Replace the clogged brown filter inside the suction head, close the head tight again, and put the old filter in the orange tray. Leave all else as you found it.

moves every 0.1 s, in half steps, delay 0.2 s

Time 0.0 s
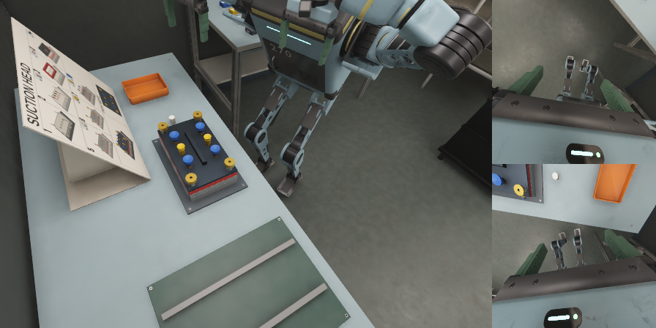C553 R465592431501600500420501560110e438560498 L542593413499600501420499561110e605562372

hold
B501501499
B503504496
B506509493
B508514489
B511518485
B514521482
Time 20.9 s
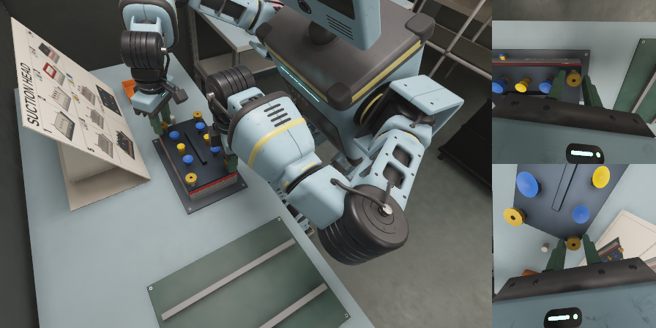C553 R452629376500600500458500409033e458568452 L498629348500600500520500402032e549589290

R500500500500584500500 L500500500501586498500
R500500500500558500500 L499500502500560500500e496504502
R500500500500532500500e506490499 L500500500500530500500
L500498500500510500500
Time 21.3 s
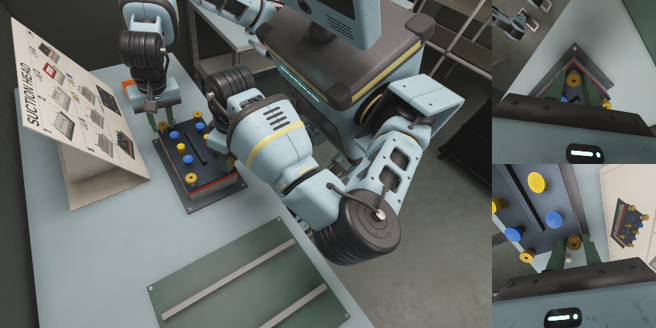C553 R453629376500600500407500463032e460564451 L498629348500600501447501415032e547593290

hold
R499504502 L500504500
hold
hold
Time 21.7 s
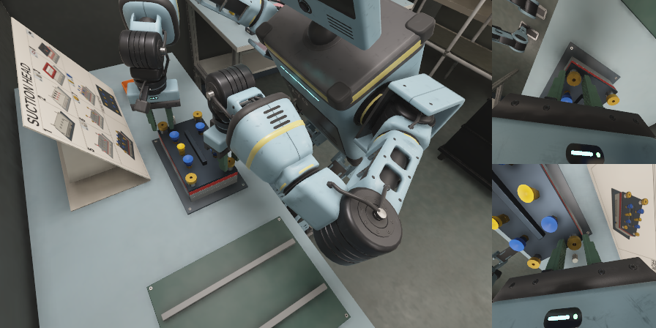C553 R453629376500600500403500476032e461562450 L498628348500600500436500424032e548592290

R500500500500480500487 L502500501500480500487
R500500500500456500500 L502500501500456500500
R500500500500428500500 L500500500500428500500
R501498498500404500500 L500500500500404500500
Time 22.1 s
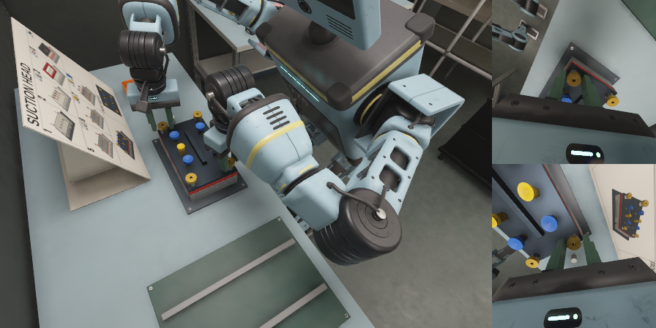C553 R452629376500600500405500470032e461563451 L498629348500600500440500420025e548592290

R501498498500392500500 L500498500499392502494e504482498
R501498498500390500494 L500498500499390502500
R501498498500390500500e492516501 L500498500499390502500
R501498498501392498500 L500498500499390502500
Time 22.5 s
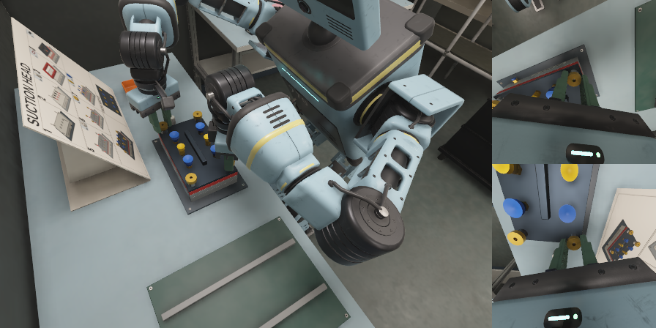C553 R452629376500600500443500418024e458567451 L498629348500600501503501400023e548590290

R501498498501392498500 L500498500499390502500e506484499
R501498498501390498500 L500500500500390500500
R501498498500390500500 L500500500500390500500e503482502
R501498498498390499500 L500498500500390500500
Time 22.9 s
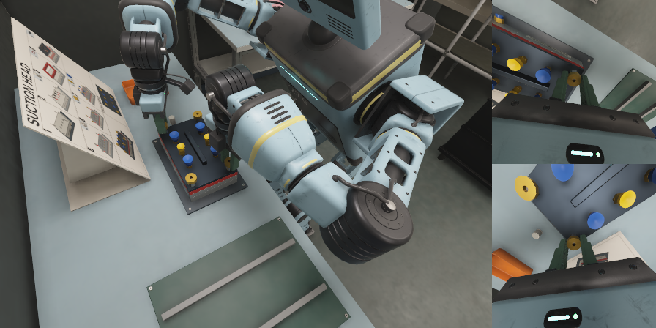C553 R452629376500600501522501402024e456571452 L498629348500600501576500435023e549587290

R501498498500390497500e496512499 L500498500500390500500e505478503
R501498498501390498500 L500498500497390500500
R501498498500390500500 L500498500497392500500
R501498498500390500500 L500500500500392500500e507482500
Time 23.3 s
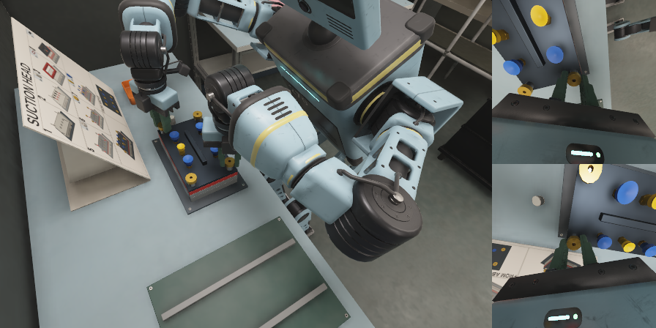C553 R452629376500600500587500451024e455575452 L498629348500600501599500513023e550583290

R501498498500390500500 L500498500500390500500
R501498498501390498500e498508499 L502498501499390502500
R501498498501390498500 L502500501499392502500e508478503
R501498498501390498500 L502500501500392500500
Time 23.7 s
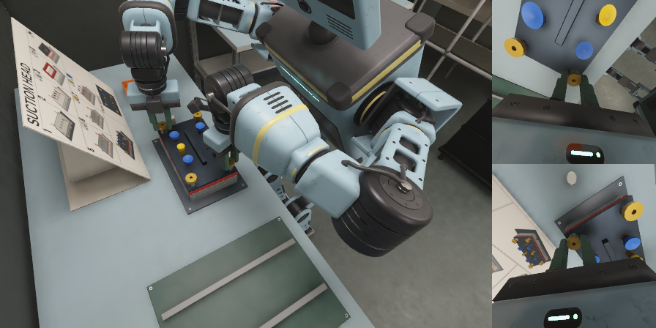C553 R452629376499600500595501532024e454579452 L498629348500600500558499582023e551579291

R501498498501390498500 L502500501500390500500
R501498498501390498500 L502498501500390500500e505476506
R501498498500392500500 L502498501500390500500
R501498498500390500500e498506499 L502498501498390499500e506470509
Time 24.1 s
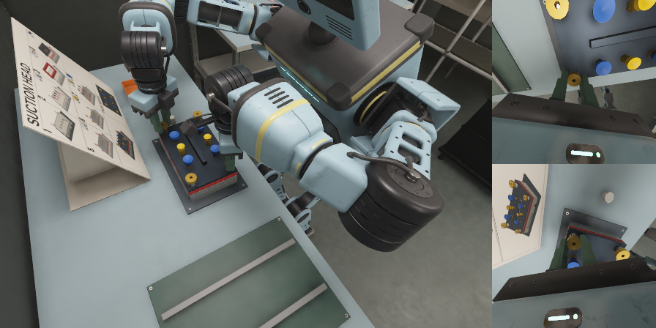C553 R452629376500600500540500591024e453581451 L498629348500600501479499598023e552575291

R501498498501390498500 L502498501498390499500
R502498497501390498500 L502500501499390502500
R501498496500390500500 L502498501500390500500e507472510
R501498496500394500500 L502498501498396499500
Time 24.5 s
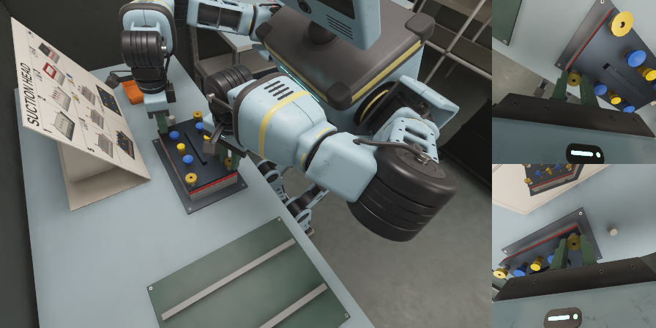C553 R452629376500600500460500592024e453583451 L498629348500600501413500550023e554569293

R501498496500416500500 L502500501500416500500
R502498497498448499510 L502500501500448500510
R502498497498490499509e501494498 L502500501500492500509
R502500497500532500500 L500498500500532500500
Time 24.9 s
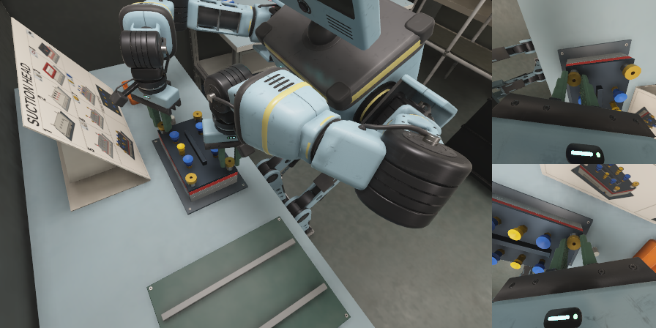C553 R452629376500600501408499540024e452586451 L498628348500600500403500477023e555564295

R498500499500572500500 L501500498500570500500e496514495
R500502500500598500500 L500500500500598500500
R500502500500608500500 L500500500501608498500
R500500500500608500500 L498500499501608498500e493522493
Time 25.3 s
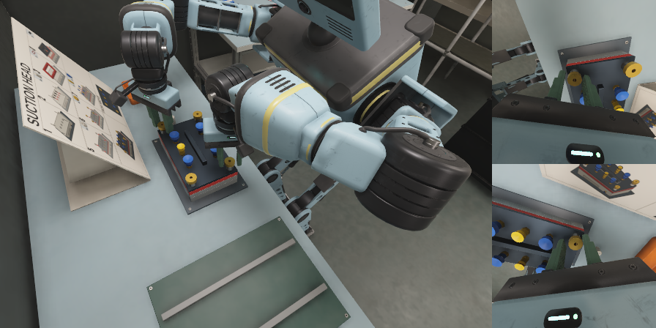C553 R452629375500600500417500556033e453585451 L498628348500600500400500496032e555566294

R499500502499610502500 L498500499500610500500
R499500502499610502500 L500500500500610500500
R500500500500608500500e503484502 L500502500500608500500e495524494
R500500500500610500500 L500500500500608500500
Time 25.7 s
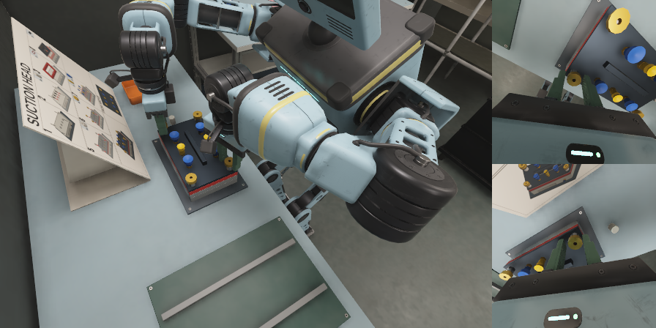C553 R452629376500600500475500597033e453583451 L498628348500600500423500563032e553571292

R500500500500610500500 L500500500501610498500e496518495
R500500500499608502500 L500500500501610498500
R500498500499610502500 L500500500500610500500
R500500500500610500500 L500500500500608500500e495518497
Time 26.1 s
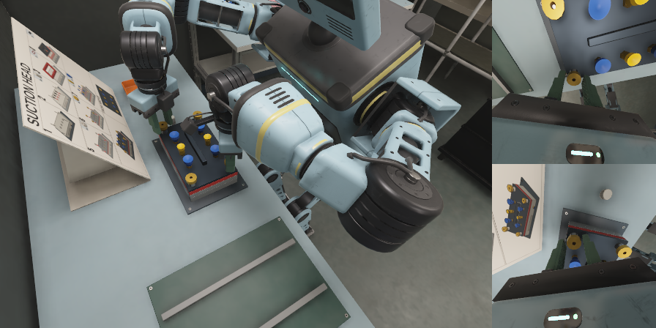C553 R452629376500600501563500578033e454580451 L498628348500600500505500600032e552576291

R500500500500608500500 L500500500500608500500
R500500500499608502500e505482503 L500500500500610500500e496514499
R500502500499610502500 L500500500500610500500
R500500500499610502500 L500500500500608500500
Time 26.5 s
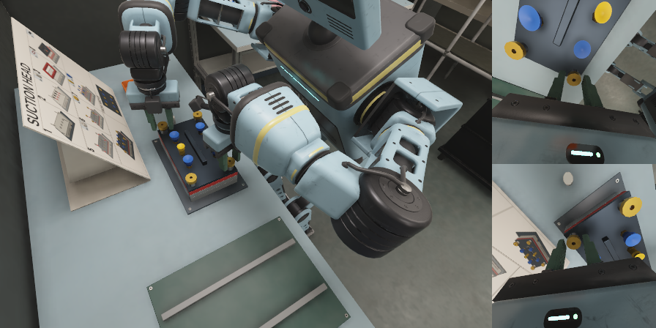C553 R452629376500600501600500505033e454578451 L498628348500600500577500564032e551580290

R500498500499610502500 L500502500500610500500e497516498
R500500500500608500500e509476501 L500502500500610500500
R500500500500608500500 L500500500498608499500
R500498500499610502500 L500500500498610499500
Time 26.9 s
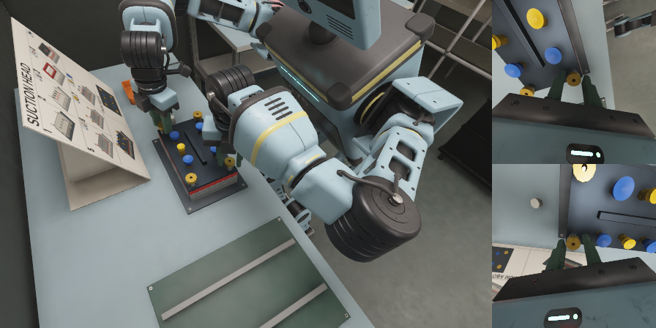C553 R452629376499600500571501430033e455574452 L498628348500600501599500486032e550584290

R500500500499610502500 L500500500501610498500e496516499
R499500502500610500500 L500500500501610498500
R499500502500610500500 L500500500500610500500e498510499
R500500500499610502500 L500500500500608500500
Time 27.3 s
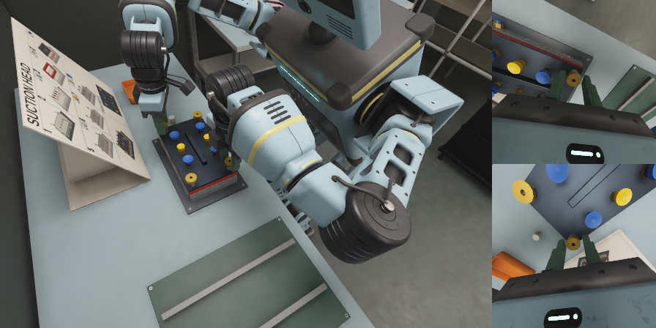C553 R452629376500600500496500400033e457570451 L498628348500600500556500417032e549588290

R500500500499610502500 L500498500500608500500
R500500500499604502500 L500500500501606498500
R500500500500582500500 L500500500501584498500e497510500
R500500500498556499500 L500500500500556500500
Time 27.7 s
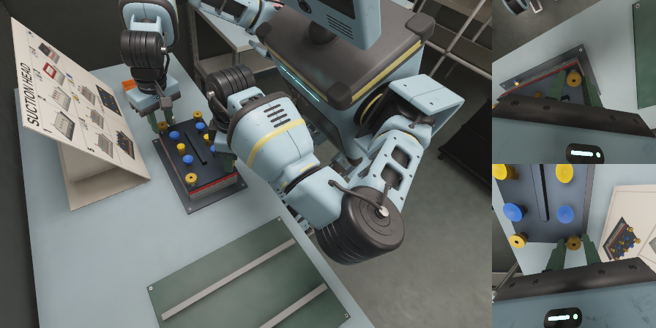C553 R452629376500600500424500436033e459566451 L498628348500600500477500403032e548591290

R499500502500528500500 L500500500500528500500
R499500502500510500500
hold
hold
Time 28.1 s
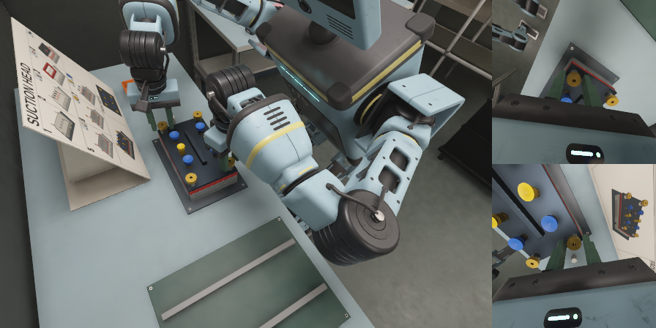C553 R452629376500600500403500475033e460564451 L498628348500600500436500423032e547593290

R501500498500480500487e501498498 L500500500500480500487
R501500498500456500500 L500500500500456500500
R500500500500426500500 L500500500499428502500e502486501
R500500500501402498500 L499500502499404502500
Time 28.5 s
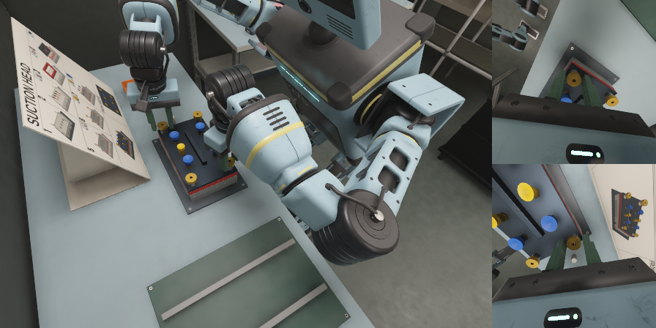C553 R452629376500600500403500475033e460563451 L498628348500600500438500422032e547593290

R500500500501392498500 L500500500499392502500
R500500500500390500494e492516501 L500500500500390500494e506482499
R500500500500390500500 L500500500500390500500
R498500499501390498500 L500500500499390502500
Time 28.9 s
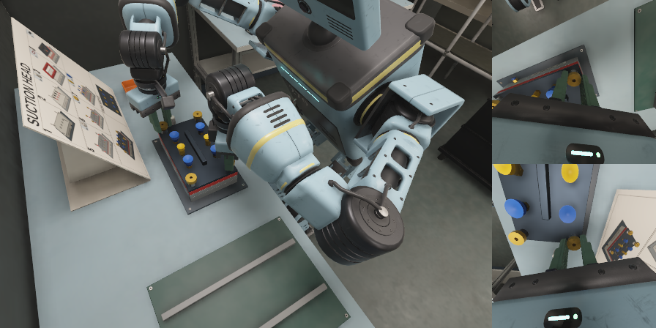C553 R453629376500600500443500418024e458568451 L498628348500600500503500400023e548590290

R500500497501392498500 L500500500499392502500e503482502
R500500497500392500500 L500500500499392502500
R500500497500390500500e496512499 L500500500500390500500
R500500497500390500500 L500500500500390500500
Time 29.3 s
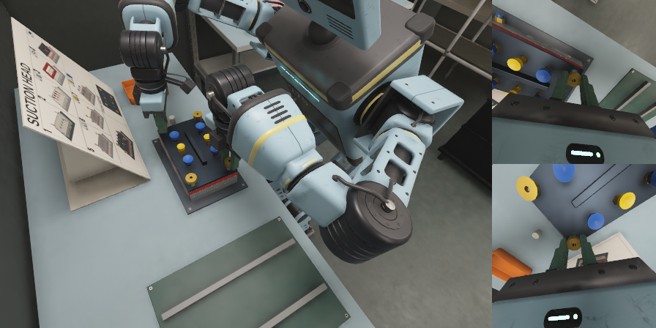C553 R453629376500600500523500403024e456572452 L498628348500600500576500435023e549587290

R500500497500390500500 L500500500499390502500e503482502
R501500496501390498500 L500500500500390500500
R501500496501390498500 L500500500500390500500e505478503
R501500496500390500500 L500500500499390502500
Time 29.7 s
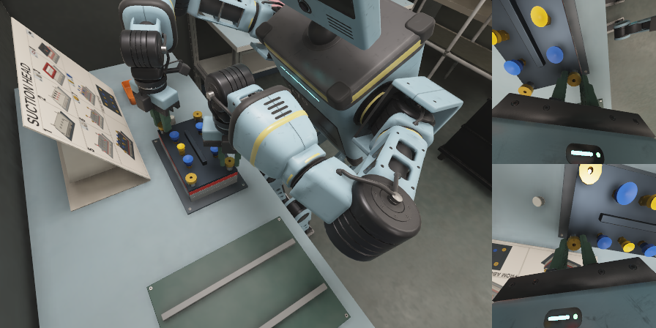C553 R452629376500600500587500451023e455575452 L498628348500600500599500512023e550583290

R502500494498390499500e497512498 L500500500499390502500
R503500495500390497500 L502500501500392500500
R503500495500390497500 L502500501500392500500e507476505
R503500495500390497500 L502500501499390502500
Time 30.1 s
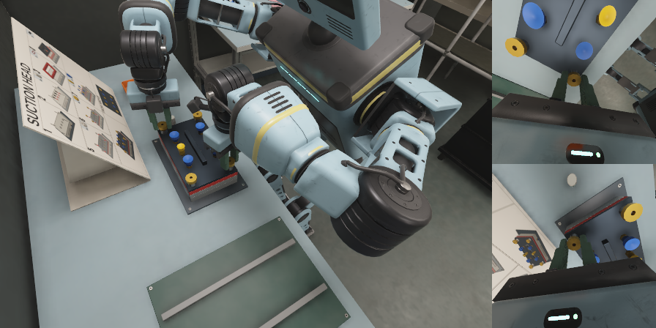C553 R452629376500600501595500531023e454578452 L498628348500600500557500582023e551579291

R503500495500390497500e498512496 L502500501499390502500
R503500495500390497500 L502500501500392500500
R505500496501390498500 L502500501500392500500e505476506
R505500496501390498500 L502500501500390500500
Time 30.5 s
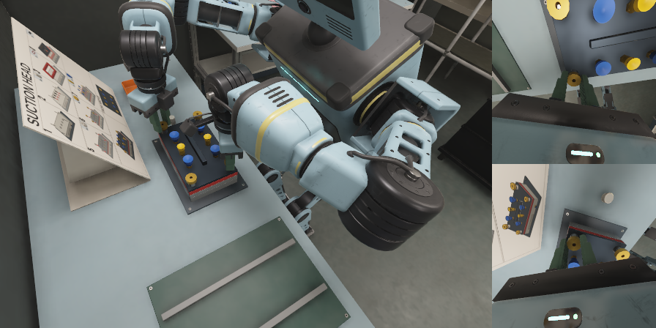C553 R452629376499600500541500591023e453581451 L498628348500600500478500598023e552574292

R505498496501390498500 L502500501500390500500
R505498496501388498500e500506497 L502500501499390502500e506474509
R505498496501388498500 L502500501499390502500
R504498498501394498500 L502500501500396500500
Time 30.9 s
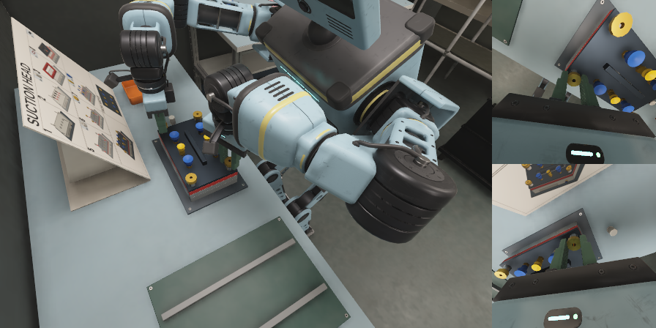C553 R452629376499600500460500592023e453584451 L498628348500600501413500550023e554570293

R504498498501416498500 L502500501500418500500e506478509
R504498498501448498510 L502500501500448500510
R504498498500490500509 L502500501500490500509
R504500498500530500500 L500500500500532500500
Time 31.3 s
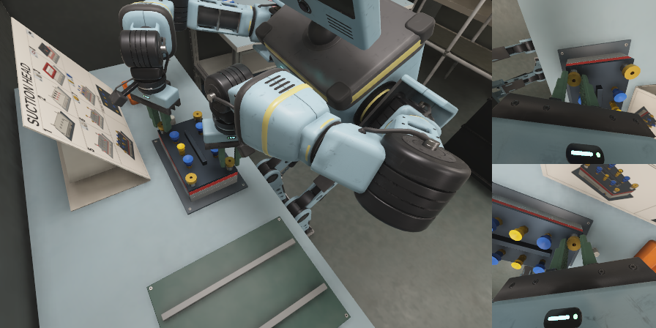C553 R452629376500600500408500540023e452586451 L498628347500600500403500478023e555565295

R500500500500570500500e502488504 L500500500500570500500
R500500500500598500500 L498500499500596500500
R500500500500608500500 L500500500500608500500e493522493
R500500500500608500500 L500500500500610500500
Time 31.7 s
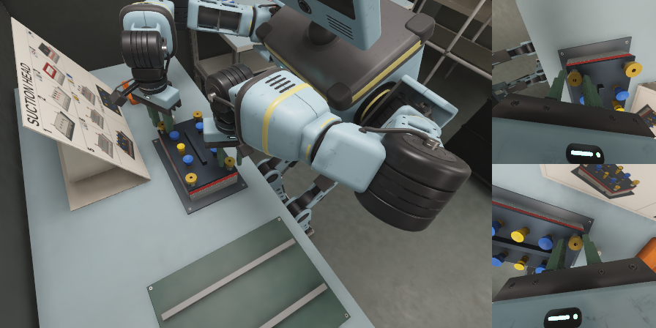C553 R452628376500600500417500556032e453585451 L498628348500600500400500496032e555566294

R500500500500608500500 L500500500500610500500
R500502500500610500500 L500502500501610498500e495522494
R500500500499610502500 L498500499500610500500
R500500500499608502500e504482505 L500500500500608500500
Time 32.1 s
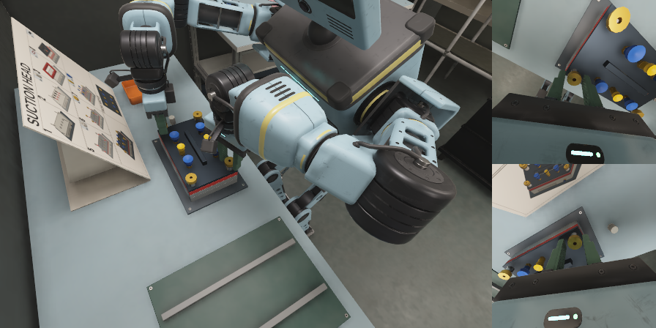C553 R452628376500600501484499599032e453583451 L498628348500600500430500571032e553572292

R500500500499608502500 L500500500498608499500
R500498500500610500500 L500500500498610499500e495516497
R500500500498610499500 L500500500501610498500
R500500500499610502500 L500500500501610498500
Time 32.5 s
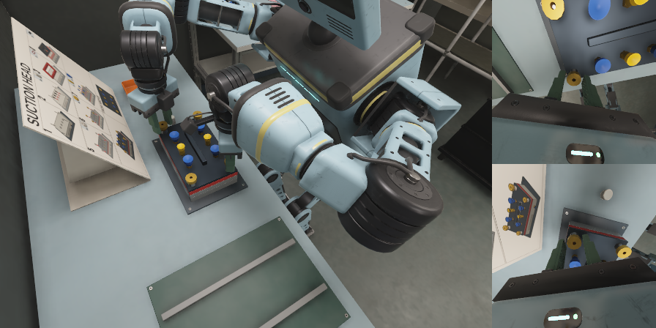C553 R452628376499600500562500578032e454580451 L498628348500600500505500600032e552576291

R500500500499610502500 L500500500500610500500e495520497
R500500500499608502500 L500502500500610500500
R499500502500608500500e506482502 L500500500500610500500e494516498
R500500500500610500500 L500500500500610500500
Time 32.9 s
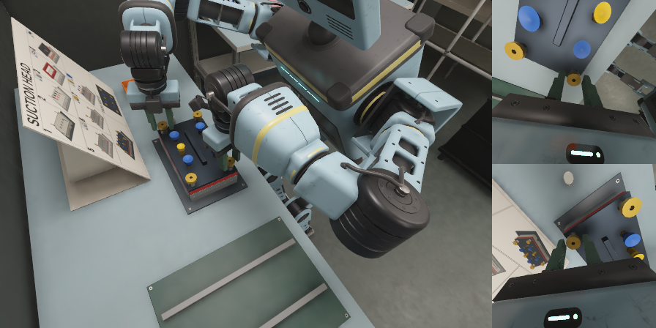C553 R452628375500600500600500506032e454578451 L498628348500600500577500563032e551581290

R500500500499610502500 L500500500500608500500e494514501
R500500500499608502500 L500500500501608498500
R500500500500608500500e507480500 L500500500500610500500e496512499
R500498500500608500500 L500500500500610500500
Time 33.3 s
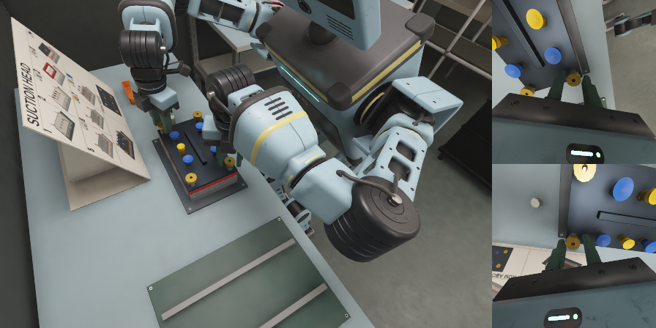C553 R452628376500600500572500430032e455574452 L498628348500600500599500485032e550585290

R500500500499610502500 L500500500500610500500
R500502500499610502500 L500502500500608500500e494514501
R499500502500610500500 L500500500500610500500
R499498502500608500500 L500500500500610500500
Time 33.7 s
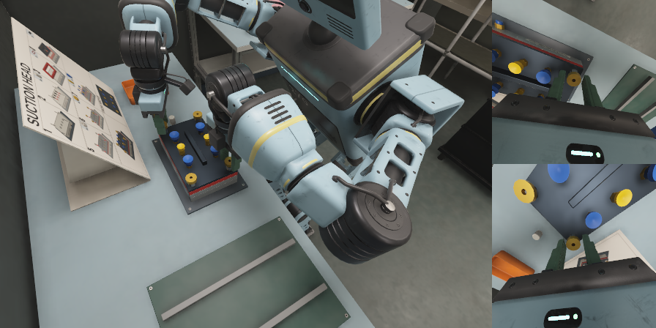C553 R452628375500600500498500400032e457570451 L498628348500600500556500417032e549588290

R500500500499608502500e511476498 L500500500501610498500e494512501
R500500500499606502500 L500500500500606497500
R500498500500584500500 L500500500500582500500
R500500500500556500500 L500500500500556500500
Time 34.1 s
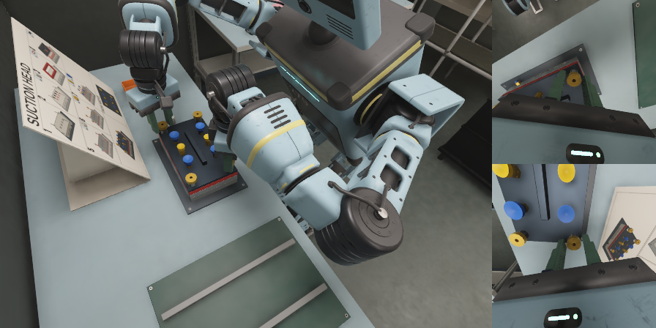C553 R452629376500600500425500434032e459566451 L498628348500600500476500403032e548591290

R500502500500528500500 L500500500500528500500
hold
hold
L500500500500500500500
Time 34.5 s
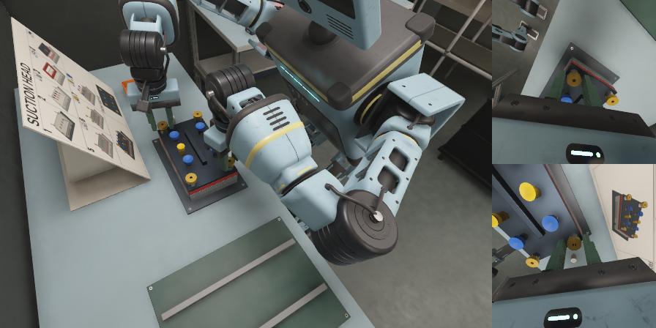C553 R453629376500600500403500474032e460564451 L498628348500600500436500423032e547593290

hold
R500500500500496500487 L500500500500496500487
R500498500500482500500 L500500500500482500500
R500498500500462500500 L498500499500462500500e503488500
R500498500500432500500 L500500500500432500500e506478499
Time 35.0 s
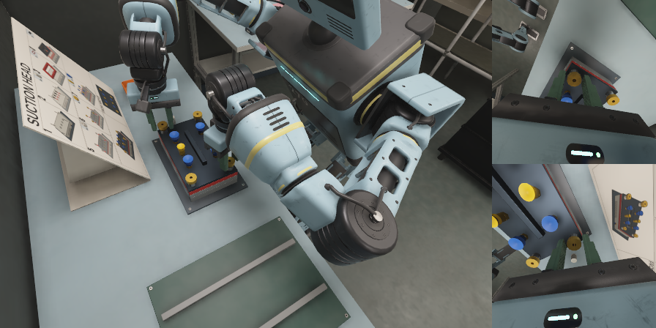C553 R452629376500600500404500473028e460564451 L498628348500600500436500423027e547593290

R500498500500406500500e494510501 L500500500499406502500e511462498
R500498500501396498493 L500500500499396502493e510464500
R500498500501396498504 L500498500500396500500
R500498500500398497500 L500498500500398500500e504484501
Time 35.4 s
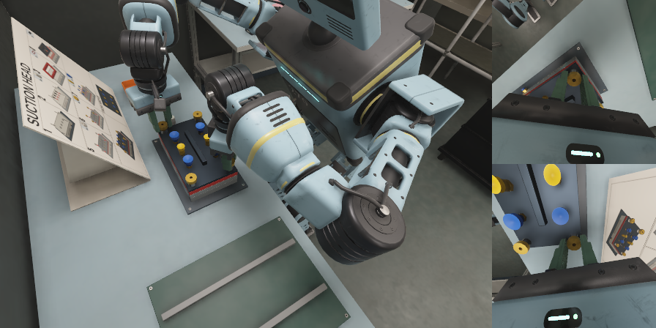C553 R452629376500600500427500432024e459566451 L498628348500600500479500402024e548588290

R500498500498396499500 L500498500499396502500
R501498498500394500500 L500498500499394502500e506478502
R500498497500394500500 L500498500499394502500
R500498497500396500500 L500498500499396502500
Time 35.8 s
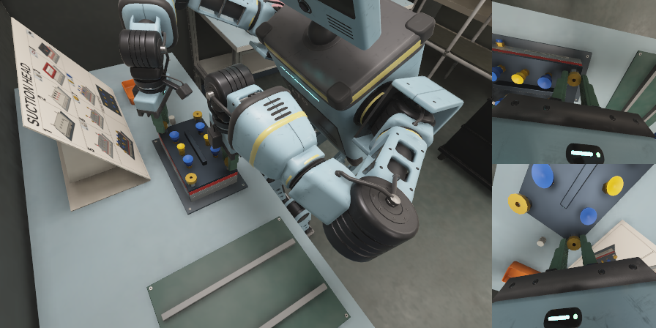C553 R452628376500600500497500400024e457570452 L498628348500600500555500416023e550584290

R500498497500396500500 L500498500499396502500e505478503
R500498497501394498500 L500498500500396500500
R500496497501396498500e497512498 L500498500500396500500
R502496497500396500500 L500498500499396502500
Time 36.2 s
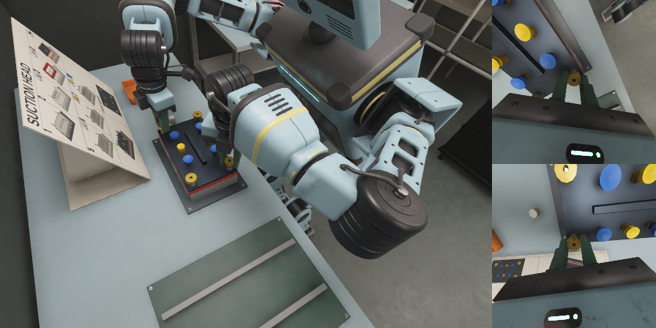C553 R452628376500600500569500428024e455574452 L498628348500600500598500481023e551580291

R502496497498396499500 L500498500499396502500
R502496497498394499500e497508500 L500496500499396502500
R502496497498394499500 L500496500499396502500
R502496497500396497500 L500496500499394502500
